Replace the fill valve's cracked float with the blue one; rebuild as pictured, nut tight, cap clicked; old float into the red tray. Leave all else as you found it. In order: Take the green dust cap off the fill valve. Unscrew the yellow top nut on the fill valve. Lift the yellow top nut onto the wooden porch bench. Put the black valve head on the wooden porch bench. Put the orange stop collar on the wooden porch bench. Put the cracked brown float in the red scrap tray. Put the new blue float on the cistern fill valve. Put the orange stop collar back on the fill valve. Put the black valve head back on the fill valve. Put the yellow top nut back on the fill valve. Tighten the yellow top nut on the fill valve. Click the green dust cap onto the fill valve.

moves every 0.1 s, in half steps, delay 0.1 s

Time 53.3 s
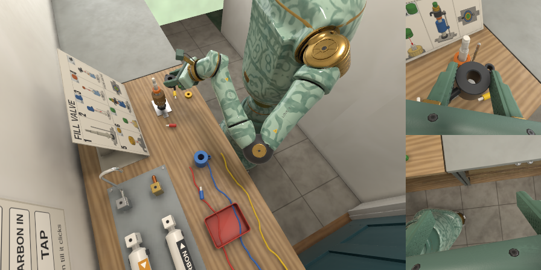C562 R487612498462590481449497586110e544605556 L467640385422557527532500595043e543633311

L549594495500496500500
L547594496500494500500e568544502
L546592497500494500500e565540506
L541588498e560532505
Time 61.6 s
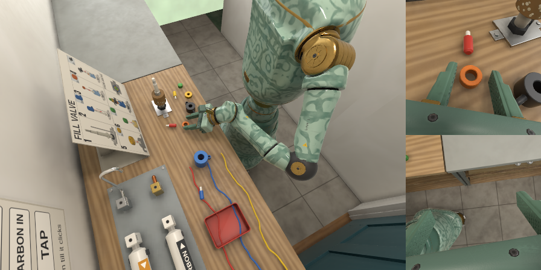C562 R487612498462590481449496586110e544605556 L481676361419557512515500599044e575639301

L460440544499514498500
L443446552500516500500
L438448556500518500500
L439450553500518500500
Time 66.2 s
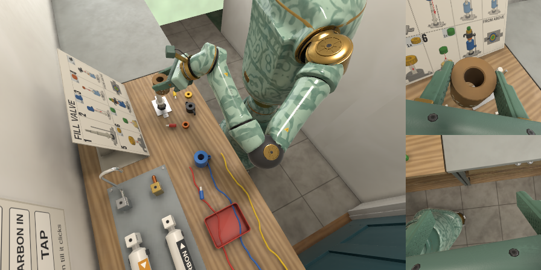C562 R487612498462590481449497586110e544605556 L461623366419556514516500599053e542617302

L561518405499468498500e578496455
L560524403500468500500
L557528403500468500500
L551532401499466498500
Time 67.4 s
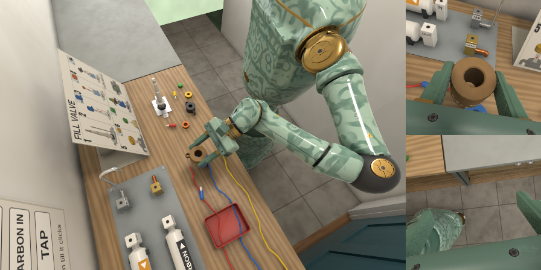C562 R487612498462590481449497586110e544605556 L495642304428557460451500587053e591600285

L572534424500472500500
L564530436499476498500
L549524450499480498500
L530514469500486500500
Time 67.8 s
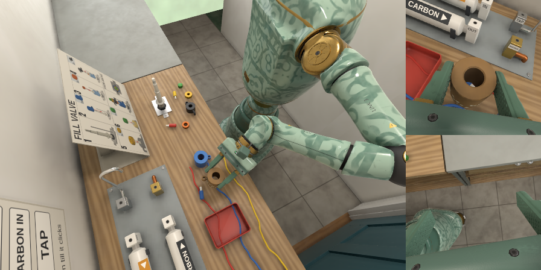C562 R488612498462590481449497586110e544605556 L509649290437557447436500577053e601589285

L515506483500492500500
L506502494
hold
hold
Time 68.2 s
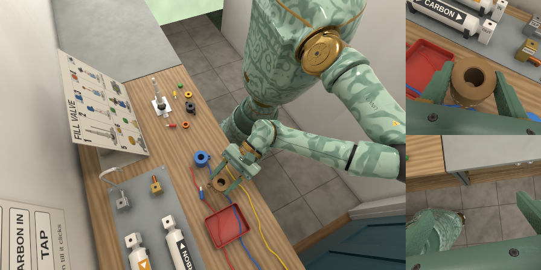C562 R487612498462590481449497586110e544605556 L512650286440557444432500573053e603587286

hold
hold
L509506473
L519514443502500499500
L527522419
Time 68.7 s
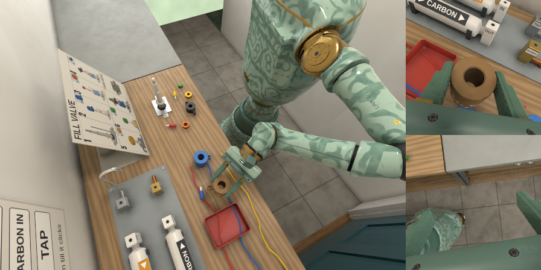C562 R487612498462590481449497586110e544605556 L513652283440557444432500573053e603586286

L529526408
L530532405
L527536415
L519548443
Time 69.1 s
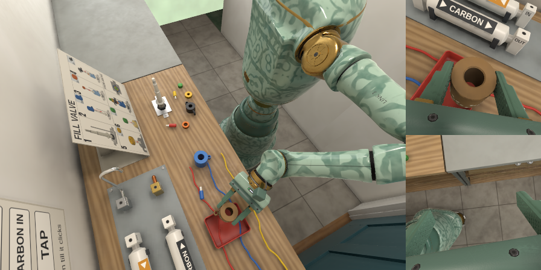C562 R487612498462590481449497586110e544605556 L519658264440557444432500573053e607579288

L511558472
L504558491501500502500
L501550497
L501536502
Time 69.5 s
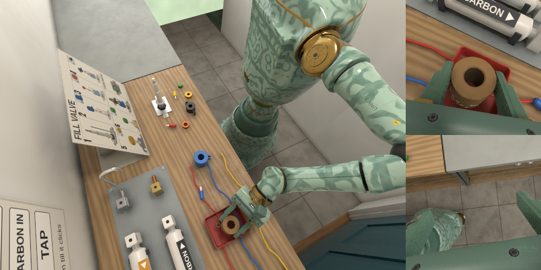C562 R487612498462590481449497586110e544605556 L521670258439557445432500574053e605584287

L501522502
L501510502
hold
L501506502502500499500
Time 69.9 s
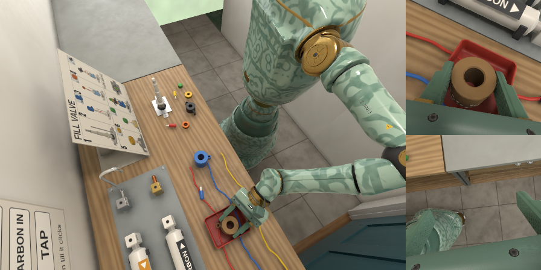C562 R487612498462590481449497586110e544605556 L521673258439557444432500574053e603588286

hold
hold
L501502502
L501500502502500499519
hold
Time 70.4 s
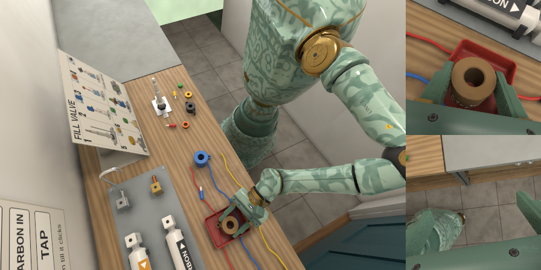C562 R487612498462590481449497586110e544605556 L521673258440557445432500574053e603588286

L500498500
hold
L501494502
L509482511
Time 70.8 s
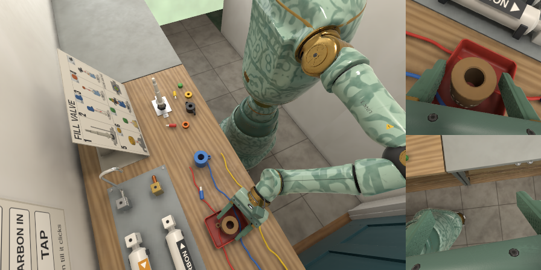C562 R487612498462590481449497586110e544605556 L521673258440558445432500574072e603587286

L517462520500502500500
L516442533500510500500e533448515
L506428543500520500500e534438521
L491426553499528498500e528438522
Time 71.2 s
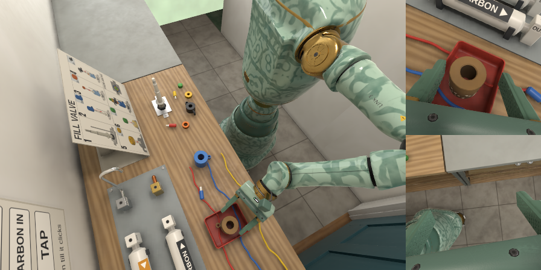C562 R487612498462590481449496586110e544605556 L524664263437558448436500577072e607581288

L478436563501532497504
L472454565501532497500
L470472564501532497500
L467484568502534499500
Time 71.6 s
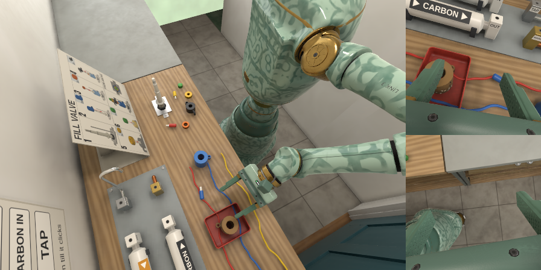C562 R487612498462590481449496586110e544605556 L520652276429559462454501589076e611569292

L467490571502536499500
L464494577501536497500
L462498583501536497500
L460498587501536497500
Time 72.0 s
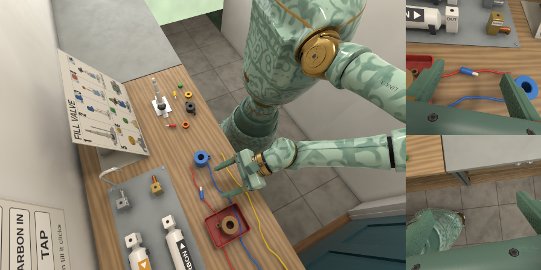C562 R488612498462590481449496586110e544605556 L512650291423561482478501598076e609568291

L460498589502536499500
L460500589502536499500
L461500588501536497500
L465500583501534497500
